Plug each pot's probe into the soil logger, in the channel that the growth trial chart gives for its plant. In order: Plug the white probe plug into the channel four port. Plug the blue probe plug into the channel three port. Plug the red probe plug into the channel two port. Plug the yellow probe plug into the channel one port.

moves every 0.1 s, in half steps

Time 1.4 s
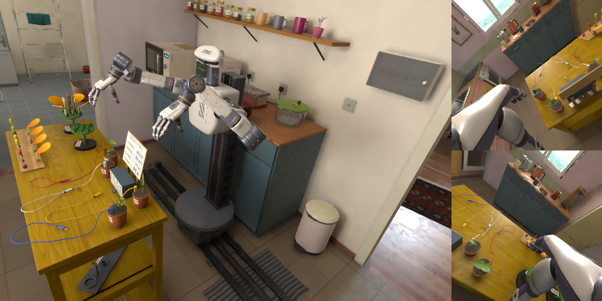C529 R365629574500600500422500437096t515488623i521606624m504606625r487607622l472604602e372615664 L458621495500600500578500563096t515512623i521394624m504394625r487393622l472396602e544620507

hold
Rm500498500
Ri498500500m500481499r500489501l500498501
Ri496500500m500456485r500458494l502476507
Ri495500500m502445462r502437467l506446496
Rm502458456r503449447l507439468
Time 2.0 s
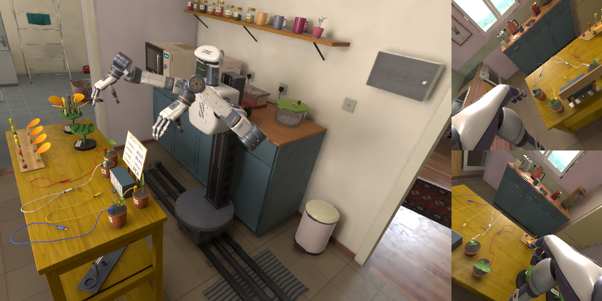C529 R365629574500600500422500437076t515488623i517605624m505553600r488551603l476563606e372615664 L458621495500600500578500563096t515512623i521394624m504394625r487393622l472396602e544620507

Ri498500500m502482468r502476456l504462454
Rr501496479l502488463
Rm500499494l500500483
Rt500501500i500499500m500500496r500501495l501500494
Rt500511501i500489501 L489494500
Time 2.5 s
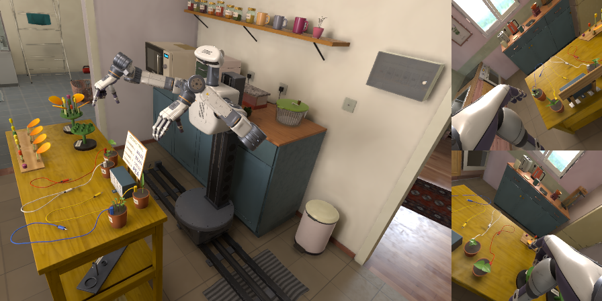C529 R365629574500600500422500437070t515489623i516604624m506544575r490540568l479539560e372615664 L458621495500600500578500563096t515512623i521394624m504394625r487393622l472396602e544620507

Rt500514501i500488501 L470484500
Rt500514499i499485495r500500499 L442470501
Rt500511493i500486488 L416460502
Rt500513485i500486483 L401452504
Rt500511485i501490488 L395448503
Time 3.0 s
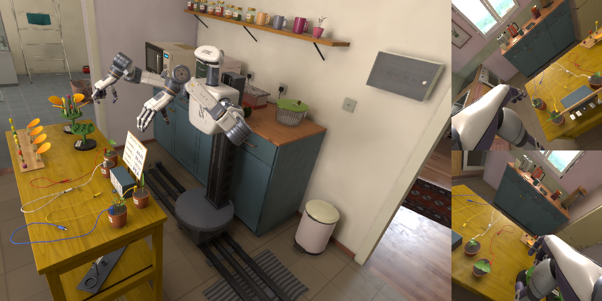C529 R365629574500600500422500437034t516512614i516578611m506544575r490540566l479539559e372615664 L441612495500600501578500563096t515512623i521394624m504394625r487393622l472396602e528615505

Rt501511489i501490494 L397448504
Rt501511495i501490499 L399448503
Rt501508498i501495500 L415456502
Rt501509499i500495500 L434466502
Rt500500499i500498499m500500499 L460480501
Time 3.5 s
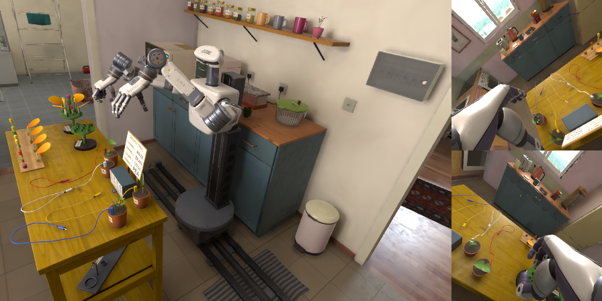C529 R364629574500600500422500437015t517526606i517568608m506544575r490540566l479539559e372615664 L420601496500600501578499563096t515512623i521394624m504394625r487393622l472396602e505605511

Rt500503498i501492496m500500497r500500498l500501498
Rt501500500i500497500m500499500r500499500l500501500 L498498499
Rt501502501m500500501r500500501l500500501
Rr500500501
Rt500507498i501493497m500500499r500501498l500500499 L500498500e506492500
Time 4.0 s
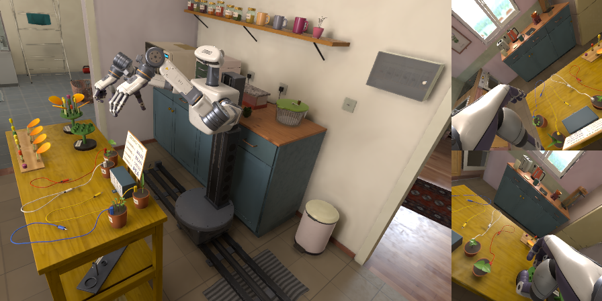C529 R365629574500600500422500437012t518527607i517565608m506543574r490540566l479539560e372615664 L419601496500600500578500563096t515512623i521394624m504394625r487393622l472396602e503604512

R500490500t500503499i501497499m501500500r500500499l500500499e500490500 L500490500e504484501
R500474500t500501500i500501500m500500501l501500500e500476500 L500474500e502472501
R500456500t500498501r500500501l500500501e500460500 L499458502e497460501
R500446500i499503501e501450498 L499446502e497448503
R502446501e501450498 L500446500e497450503
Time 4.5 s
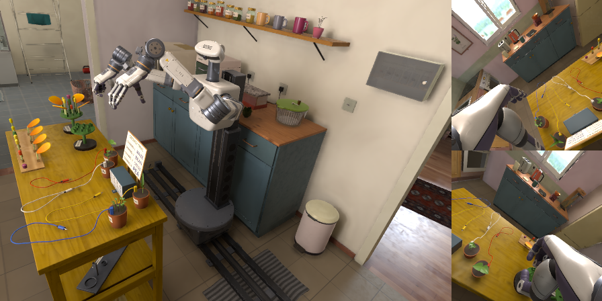C529 R365620574500600500422500437010t518529606i518565607m506543575r490540566l478539560e373609664 L419592496500600500578500563096t515512623i521394624m504394625r487393622l472396602e503596512

R500450500e501452498 L500450500e497452501
R500454500e500454500 L501454498e500454500
R500456500e500454500 L500456500e500454500
R500456500e500456500 L500456500e500456500
R500458500e500458500 L500458500e501458498
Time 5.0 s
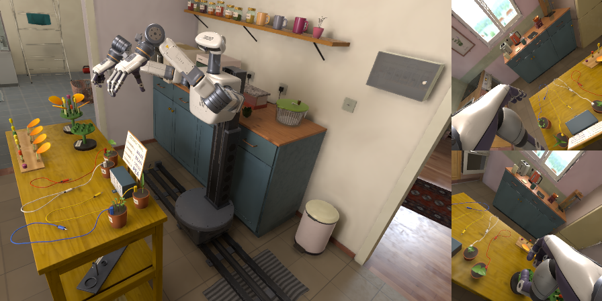C529 R365608574500600500422500437010t518529606i518565608m506543575r490540566l478539560e373597664 L419581496500600500578500563096t515512623i521394624m504394625r487393622l472396602e502585512

R500466500e499460502 L500466500e506462496
R500482500e499474504 L500482500e504474495
hold
hold
hold
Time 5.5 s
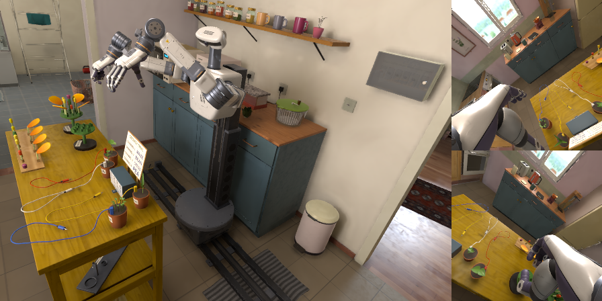C529 R365605574500600500422500437010t518529606i518565608m506543575r490540566l478539560e372592664 L419578496500600500578500563096t515512623i521394624m504394625r487393622l472396602e503580512

L500498500
hold
B500500501
B500500506
B500500514
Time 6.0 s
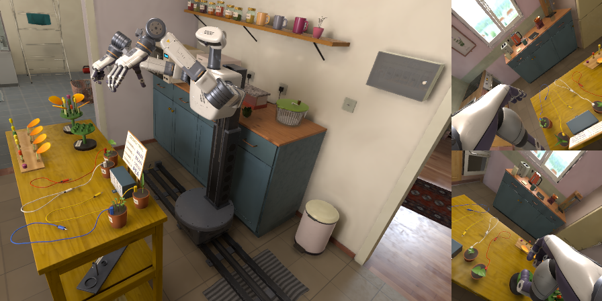C529 R365605573500600500423500437010t518529606i518565608m506543575r490540566l478539560e372592664 L420577495500600500577500564096t515512623i521394624m504394625r487393622l472396602e504580512

B500500523
B500500532
B500500540
B500500548
B500500555
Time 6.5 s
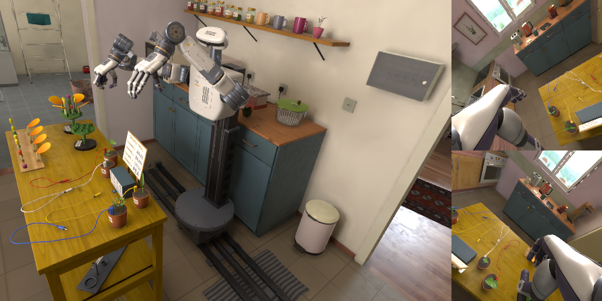C529 R376605554500600500432500427010t518529606i518565608m506543575r490540566l478539560e371592647 L441577485500600500568500574096t515512623i521394624m504394625r487393622l472396602e520580513

B500500561
B500500567
B500500573
B500500576
B500500580
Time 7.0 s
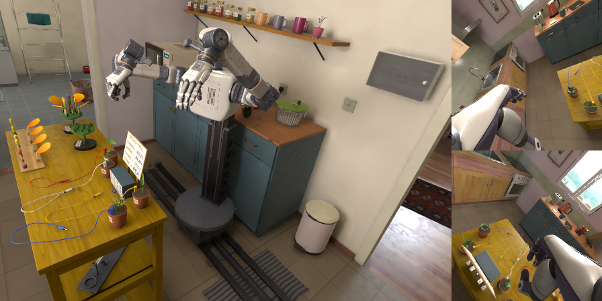C529 R403605525500600500453500412010t518529606i518565608m506543575r490540566l478539560e374592615 L484577474500600500547500588096t515512623i521394624m504394625r487393622l472396602e552580520

B500500584
B500500586
B500500586
B500500586
B500500586
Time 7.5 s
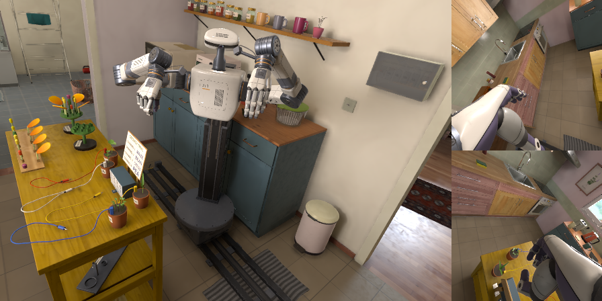C529 R441605501500600500479500402010t518529606i518565608m506543575r490540566l478539560e389592576 L532577475500600500521500598096t515512623i521394624m504394625r487393622l472396602e587580541

B500500584
B500500582
B500500578
B501500573
B501500568
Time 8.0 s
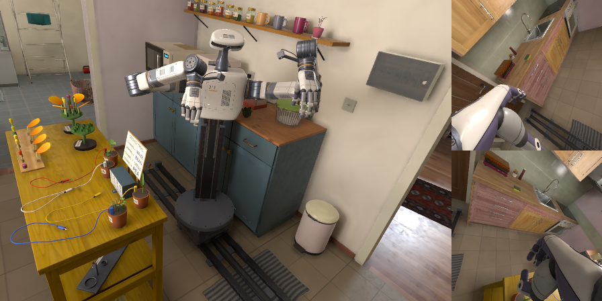C529 R488605488500600500511500401010t518529606i518565608m506543575r490540566l478539560e414592546 L583577492500600500489500599096t515512623i521394624m504394625r487393622l472396602e613580569

B500501562
B500501556
B500500550
B500500542
B500500534
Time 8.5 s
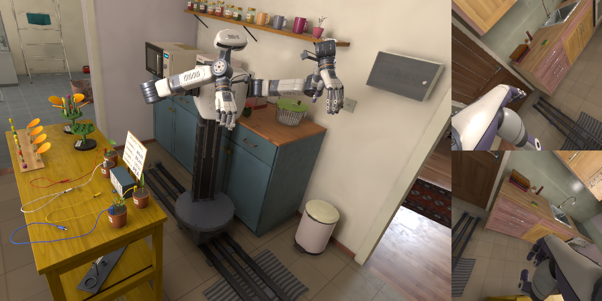C529 R517605488500600500528500404010t518529606i518565608m506543575r490540566l478539560e434592530 L610577509500600500471500596096t515512623i521394624m504394625r487393622l472396602e626580591

B500500525
B500500517
B500500508
hold
hold
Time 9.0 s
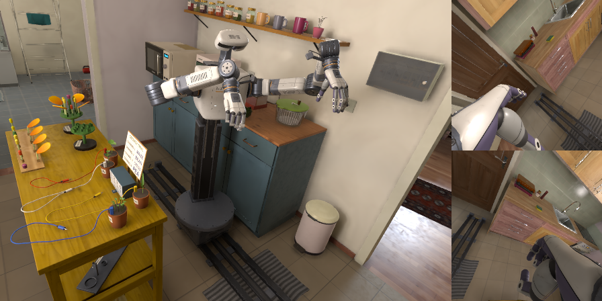C529 R523605489500600500532500405010t518529606i518565608m506543575r490540566l478539560e441592527 L615577513500600500467500595096t515512623i521394624m504394625r487393622l472396602e629580598

hold
hold
hold
hold
R498502499
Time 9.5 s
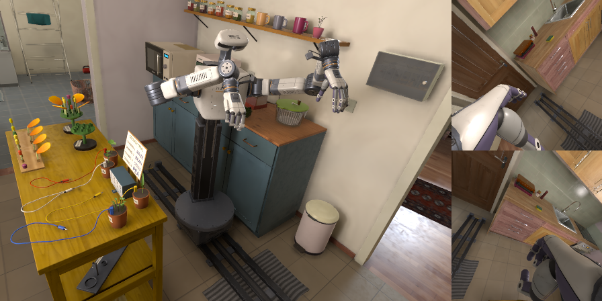C529 R523605489500600500532500405010t518529606i518565608m506543575r490540566l478539560e440592527 L615577513500600500467500595096t515512623i521394624m504394625r487393622l472396602e629580598

R491508497505506498500
R478518490513512492500e477504505
R465528486520520486500e463502508
R452538481527528482500e451502513
R438546478533536478500e441504517
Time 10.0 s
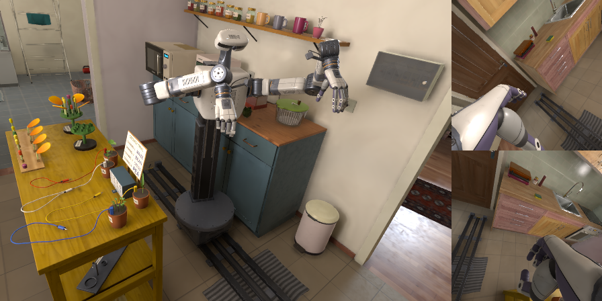C529 R516611486511598514518512402010t518529606i518565608m506543575r490540566l478539560e434593528 L615577513500600500467500595096t515512623i521394624m504394625r487393622l472396602e629580598

R424554475542546472500e428510524
R411556475548556466500e417514532
R400560478554566462500e415514536
R385560477558578457500e404514549
R374558477561586452500e401516559
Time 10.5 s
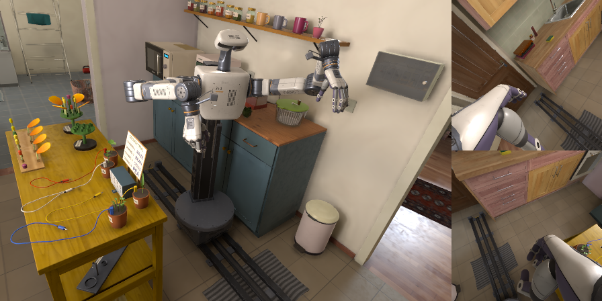C529 R494625481554577535478553418010t518529606i518565608m506543575r490540566l478539560e414596536 L615577513500600500467500595096t515512623i521394624m504394625r487393622l472396602e629580598

R364554476565594449500e402520567
R353552478569602444500e403524576
R340550478571610442500e405524590
R328550482572614439500e411528596
R318550487573616437500e422526602
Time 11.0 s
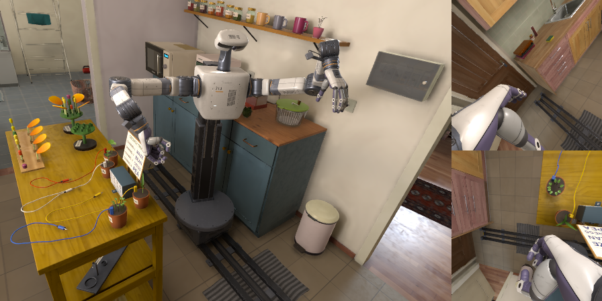C529 R458635474597525492475596493010t518529606i518565608m506543575r490540566l478539560e391601556 L615577513500600500467500595096t515512623i521394624m504394625r487393622l472396602e629580598

R309552494569614435500e429530606
R303550505566612434500
R297556518564610433500
R300558532559604434500e460522607
R306562544553598434500e471524602
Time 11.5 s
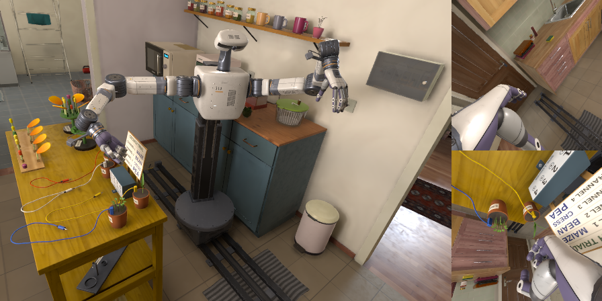C529 R408648474559503419547580537010t518529606i518565608m506543575r490540566l478539560e376608582 L615577513500600500467500595096t515512623i521394624m504394625r487393622l472396602e629580598

R317564557546590436500e477524596
R338560564540580440500e485524590
R360556565533570448500
R382550565527560454500
R407542559519548464500
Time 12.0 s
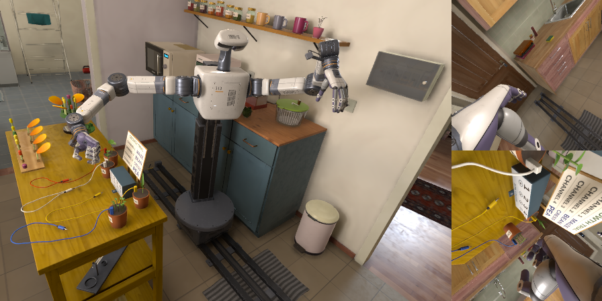C529 R370662489505516401592538511010t518529606i518565608m506543575r490540566l478539560e372613602 L615577513500600500467500595096t515512623i521394624m504394625r487393622l472396602e629580598

R433530546514536473500
R458520530510524484500
R481510512505510491500
R495504502
hold
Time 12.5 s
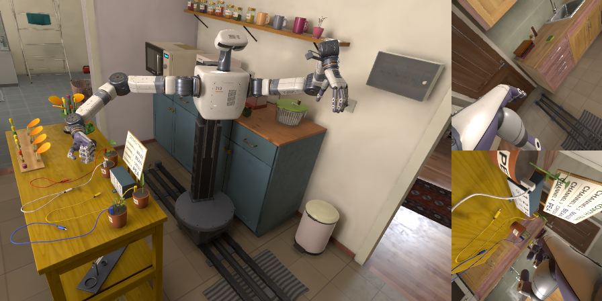C529 R362666494493522403596528500010t518529606i518565608m506543575r490540566l478539560e372614608 L615577513500600500467500595096t515512623i521394624m504394625r487393622l472396602e629580598

R501498498499500502500
hold
R498502499500502500500
R489512496506506496500
R477522492512512491500
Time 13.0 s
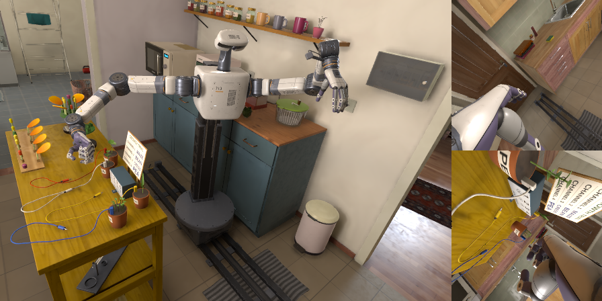C529 R360667494491524403596527498010t518529606i518565608m506543575r490540566l478539560e372614607 L615577513500600500467500595096t515512623i521394624m504394625r487393622l472396602e629580598

R464536487520518486500
R453544483523524483500
R450550480526526480500
R450550480526526480500
R451548483528526480500e513484415
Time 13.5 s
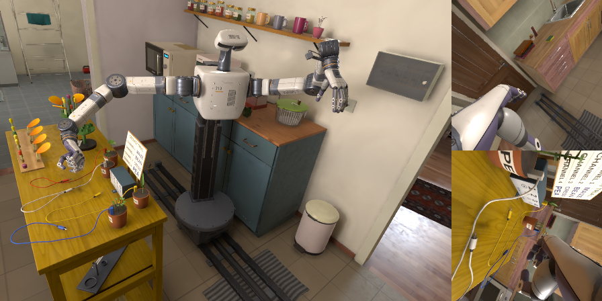C529 R348679490479545413598513483010t518529606i518565608m506543575r490540566l478539560e373612595 L615577513500600500467500595096t515512623i521394624m504394625r487393622l472396602e629580598

R453546483528526480500e522482406
R460546486527526482500
R466544488526526481500
R475542491526528481500e528516440
R484542497528528480500e520524460
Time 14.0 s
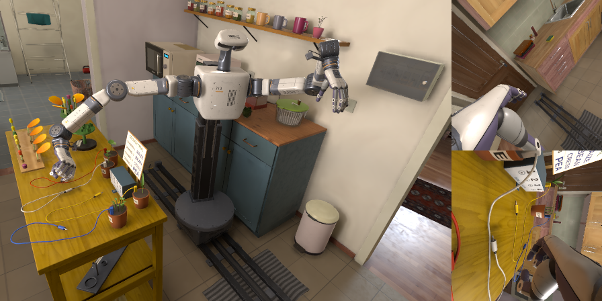C529 R340691488471567432593504464010t518529606i518565608m506543575r490540566l478539560e380611574 L615577513500600500467500595096t515512623i521394624m504394625r487393622l472396602e629580598

R491540501528528480500
R498538506528526480500
R508536507526526481500e506510489
R512536508526526481500e503510497
R513534511526526481500e503510499
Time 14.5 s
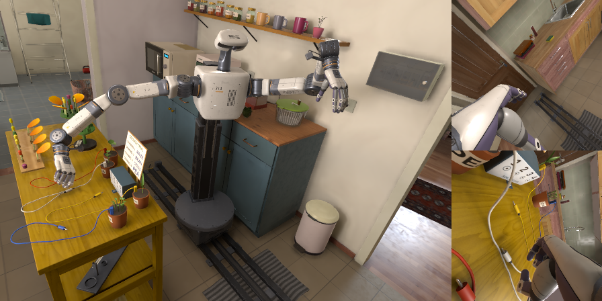C529 R341701490471585457583500444010t518529606i518565608m506543575r490540566l478539560e382616570 L615577513500600500467500595096t515512623i521394624m504394625r487393622l472396602e629580598

R511530510526524481500e507514492
R510524508520520486500
R509518503514514490500
hold
hold
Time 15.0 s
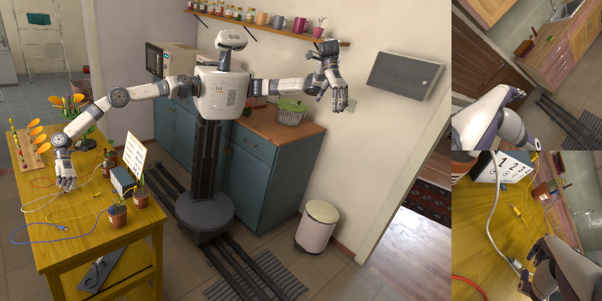C529 R343706492475592472575500434010t518529606i518565608m506543575r490540566l478539560e383618568 L615577513500600500467500595096t515512623i521394624m504394625r487393622l472396602e629580598

hold
R499500502
hold
R500506500500498500500
R503516499500494500500
R503524497500494500500
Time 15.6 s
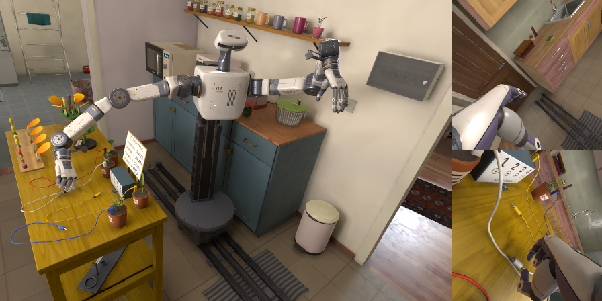C529 R343706492475592471576500435010t518529606i518565608m506543575r490540566l478539560e384620567 L615577513500600500467500595096t515512623i521394624m504394625r487393622l472396602e629580598

R503528497
R500524500
R499518502
R500508500
hold
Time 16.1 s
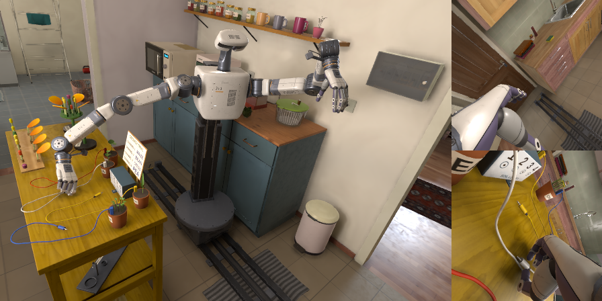C529 R343711492475592470577500436009t517530605i518565608m506543575r490540566l478539560e387626564 L615577513500600500467500595096t515512623i521394624m504394625r487393622l472396602e629580598

R503506499t501499502
hold
Rt501498502
hold
Rt501504501i501495500
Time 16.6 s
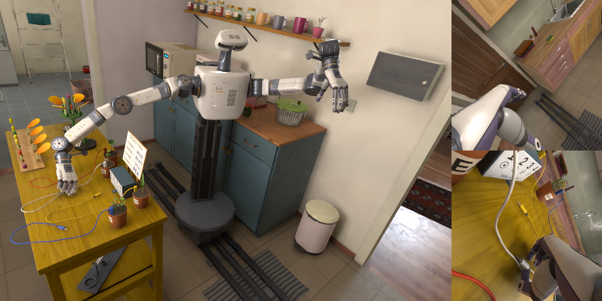C529 R343711492475592471577500436009t517530605i518565608m506543575r490540566l478539560e387626564 L615577513500600500467500595096t515512623i521394624m504394625r487393622l472396602e629580598

hold
hold
Rt500498501i500495500
Ri500495500
Ri500495500
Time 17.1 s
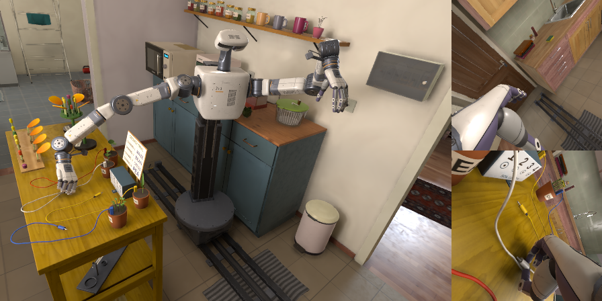C529 R343711492475592471577500436005t517530606i518557608m506543575r490540566l478539560e387625564 L615577513500600500467500595096t515512623i521394624m504394625r487393622l472396602e629580598

Rt501498501i501495500
Ri501495500
Ri501495500
Rt501502500i500499499m500500499
R504508501503500499500m500500498r500500498l501500498
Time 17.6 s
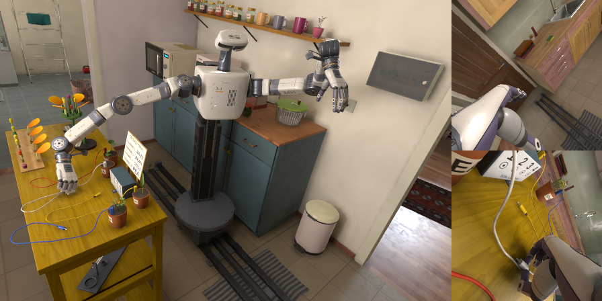C529 R343711492475592471577500436003t517530606i519553608m506543574r490540566l478539560e387625564 L615577513500600500467500595096t515512623i521394624m504394625r487393622l472396602e629580598

R512508502509502493500m500500497r500500497
R524506504513506488500m500500497
R534506506519510483500i500498500l500500499
R540506508522514480500
R544506507525514477500
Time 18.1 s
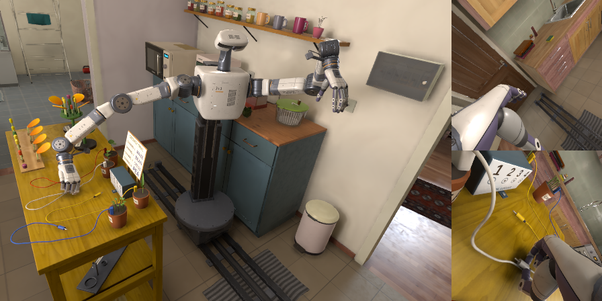C529 R350711494485598485572500431002t516531605i519554608m506543571r490540563l479539557e387623563 L615577513500600500467500595096t515512623i521394624m504394625r487393622l472396602e629580598

R544508509524514474500
R544508509524514474500e506512494
R539508509523514476500e508514496
R537508509520512479500
R530506506515508482500
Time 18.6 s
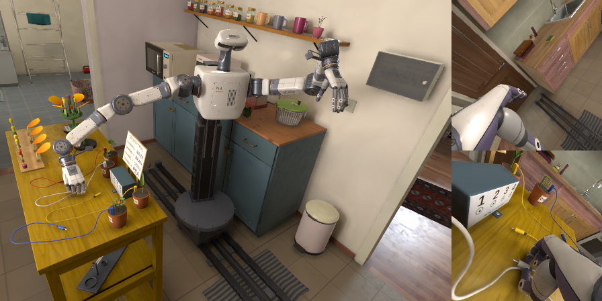C529 R359711497503600503564500423002t517532605i519554608m506543571r490540563l479539557e389625562 L615577513500600500467500595096t515512623i521394624m504394625r487393622l472396602e629580598

R520506503
R510506501504502495500
hold
hold
hold
Rt501503500i501496498m500500499r500501499l500500499
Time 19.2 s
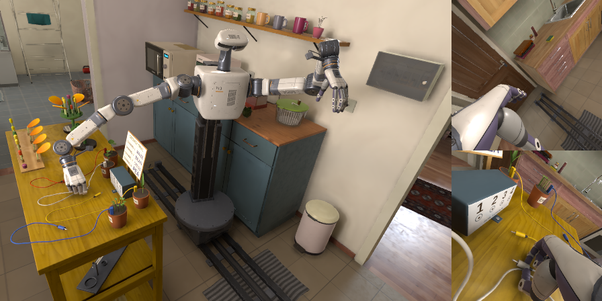C529 R360711497506600505563500422002t517532605i519554608m506543571r490540563l479539557e389625561 L615577513500600500467500595096t515512623i521394624m504394625r487393622l472396602e629580598

R502504501t501505499i501494496m500500497r500501498l500501498
R504498499t502507498i502492495r500500497l501501498
R512484496500500500500t502507498i502491495m500500497r500500497l501501498
R522466491i502490495m500500497r500500497l501501498
R545456480499502502500t500504498i500492496m500500497l500500498
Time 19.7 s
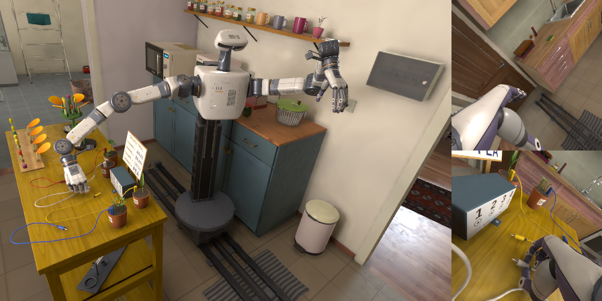C529 R362709496506600505563500422000t518534606i521554609m506543567r490541560l479541554e386620563 L615577513500600500467500595096t515512623i521394624m504394625r487393622l472396602e629580598

R573456466497502501500t500502498i499494497m500500497r500501497l500500498
R593472452497502501500m500501498l500501498
R597490447497502503500m500501500r499501499l500501499
R602502451
R597506464497502501500
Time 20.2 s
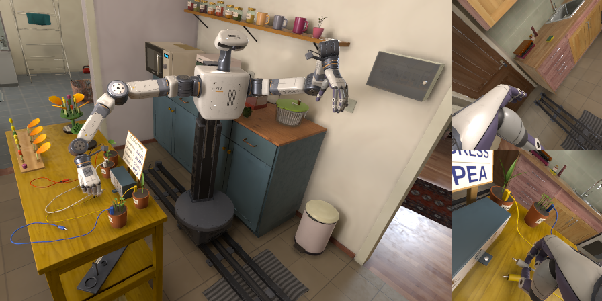C529 R381703487504600503562500421001t518534607i519555609m506544564r490542557l478541552e383611567 L615577513500600500467500595096t515512623i521394624m504394625r487393622l472396602e629580598

R581504486497502501500
R555502507
R527500514
hold
hold
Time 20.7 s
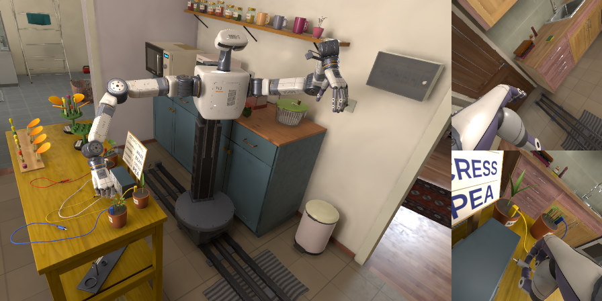C529 R396704486503600502561500421001t518534607i519555609m506544565r490542557l478542552e382610569 L615577513500600500467500595096t515512623i521394624m504394625r487393622l472396602e629580598

hold
hold
R506498502499502502500
R509496505499504504500
R510496508
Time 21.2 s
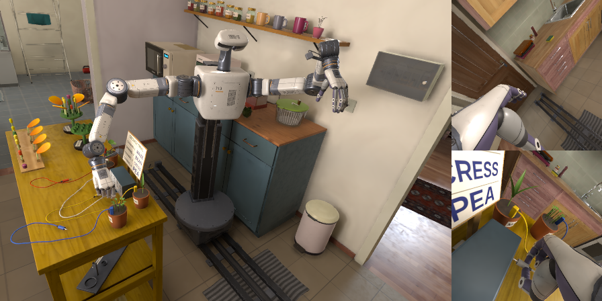C529 R396704486503600502560500420001t518534607i519555609m506544565r490542557l478542552e382610570 L615577513500600500467500595096t515512623i521394624m504394625r487393622l472396602e629580598

R510498508
R512500508
R510500508
R507500505
R505500504t500503498i501493496
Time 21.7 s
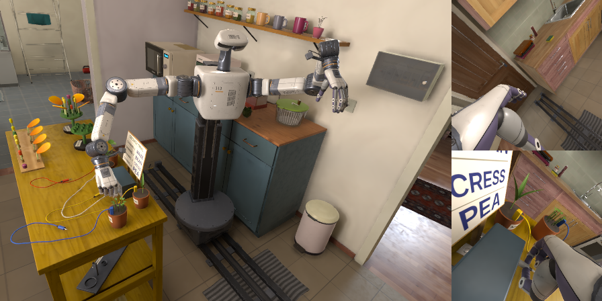C529 R398703487502600502559500419001t517534607i519555609m506544565r490542557l478542552e380609572 L615577513500600500467500595096t515512623i521394624m504394625r487393622l472396602e629580598

Ri502492495m500500499
Rt500505497r500501499l500500499
Ri501491494
Rt500506496i500490494m500501499
Rt501507496
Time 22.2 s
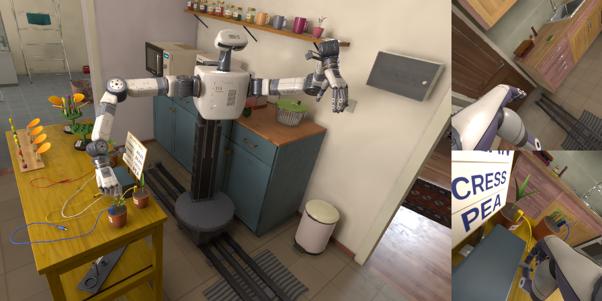C529 R399703487502600502559500420001t517534607i518555609m506544564r490543557l478542551e381609572 L615577513500600500467500595096t515512623i521394624m504394625r487393622l472396602e629580598

Rt501504497i502492495r500501499
R501500503t501505497i502491495
R505500504t501506496i502490494
R510500508t501507495i502489493
R515500512t501509495i502487492
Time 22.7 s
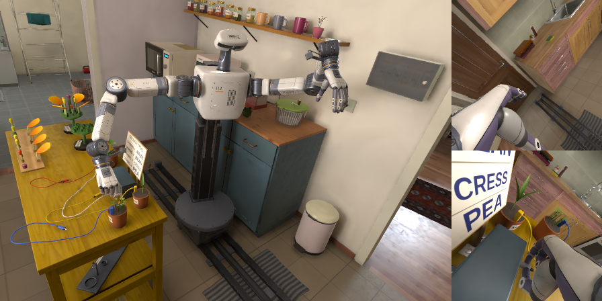C529 R399703488502600502559500419001t517534607i519555609m506545563r490543556l478542551e380609572 L615577513500600500467500595096t515512623i521394624m504394625r487393622l472396602e629580598

R519500513t501511494i503486491
R521500514t502512493i504484489
R519500513t503514492i504483488
R515502512t503515491i504482487
R511502510
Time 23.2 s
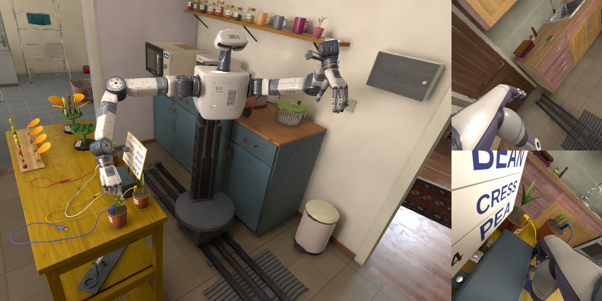C529 R402703490502600501559500419001t515534606i519555609m506545563r490543556l478542551e379609574 L615577513500600500467500595096t515512623i521394624m504394625r487393622l472396602e629580598

hold
hold
Rt504517490i504481487
hold
hold
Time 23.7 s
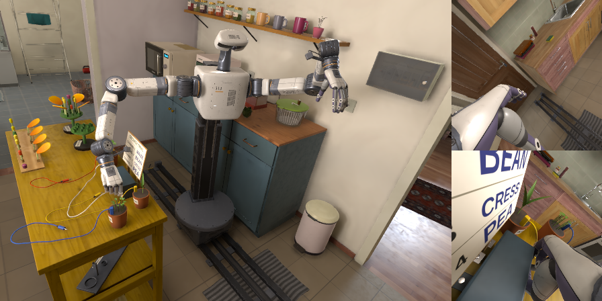C529 R403703490502600501559500419000t515534607i519554609m506545563r490543556l478542551e379609575 L615577513500600500467500595096t515512623i521394624m504394625r487393622l472396602e629580598

hold
R501500503
R499500502
R498500499
R496500499
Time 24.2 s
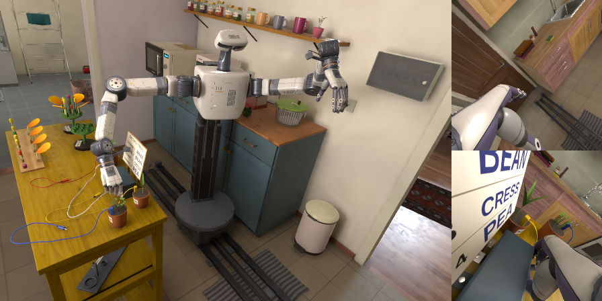C529 R402703491502600502559500420000t515534607i519554609m506545563r490543556l478542551e379609575 L615577513500600500467500595096t515512623i521394624m504394625r487393622l472396602e629580598

R497500497t504516491i504483488m500500499
Rt504511494i503487492l500501499
Rt503508496i502489494
hold
Rl501500500
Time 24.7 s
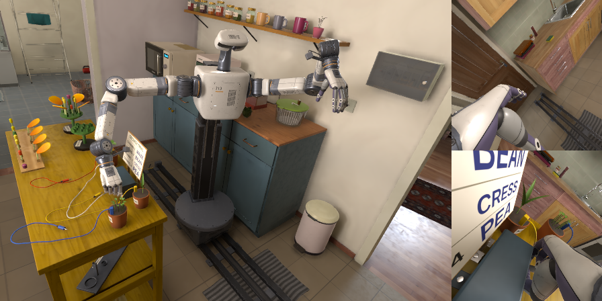C529 R402703490502600502559500420001t517534607i519554610m506545562r490544556l478542550e379609574 L615577513500600500467500595096t515512623i521394624m504394625r487393622l472396602e629580598

Rt501509495
hold
R505500504
R515500512
R521500518
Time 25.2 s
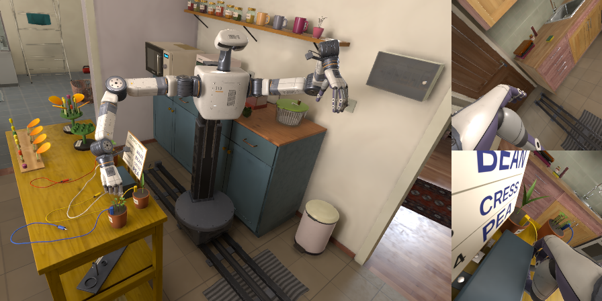C529 R403703491502600501559500419001t516534607i520554610m506545562r490544556l478542550e379609575 L615577513500600500467500595096t515512623i521394624m504394625r487393622l472396602e629580598

R521500518t503511494i502486491
R514500514t502510495i502488492
Rt503511494i503487490
Rt503512493i504486489
Rt503514492i504484488
